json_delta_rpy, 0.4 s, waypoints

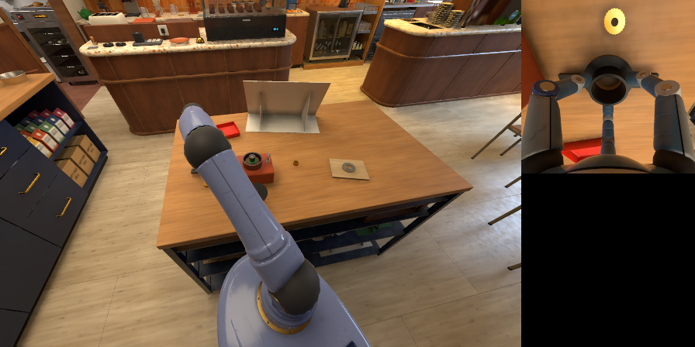R 640 12 43, 0 0 -100, 80 60 0, 52, tips 0 -34 146, 30 17 146, -29 16 146. Base. Head -30 48. Camera 8 111 645, 58 -34 -74, -50 -86 0

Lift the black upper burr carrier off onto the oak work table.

{"arm": {"position": {"x": -0.5, "y": -1.0, "z": 23.1}, "grip": 0.41, "thumb": {"thumb_x": 0.0, "thumb_y": -4.4, "thumb_z": 0.1}, "index": {"index_x": 3.0, "index_y": 2.0, "index_z": 0.2}, "middle": {"middle_x": -3.3, "middle_y": 1.4, "middle_z": 0.2}}, "base": {"forward": 0.0, "left": 0.2, "turn_left": 0.0}}
